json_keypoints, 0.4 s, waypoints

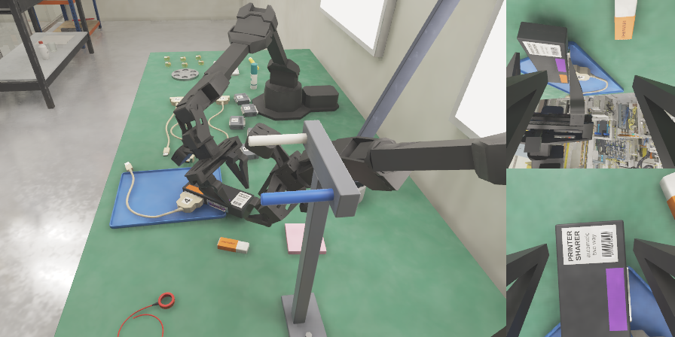R 265 35 53, -44 28 -86, 61 79 -5, 66. L 237 131 109, 54 -39 -74, 54 84 -5, 66. Camera 307 602 552, -11 -79 -60, -99 12 2
{"right": {"points": [317.1, 1.7, 155.6, 238.5, 1.6, 55.3, 291.1, 69.2, 50.7]}, "left": {"points": [171.3, 177.4, 198.1, 259.8, 166.9, 106.9, 213.5, 94.5, 110.9]}}

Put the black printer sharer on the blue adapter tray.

{"right": {"points": [311.9, 3.3, 128.4, 234.2, 3.1, 27.3, 286.8, 70.7, 23.2]}, "left": {"points": [172.0, 177.0, 198.8, 259.7, 166.8, 106.9, 213.6, 94.4, 111.1]}}
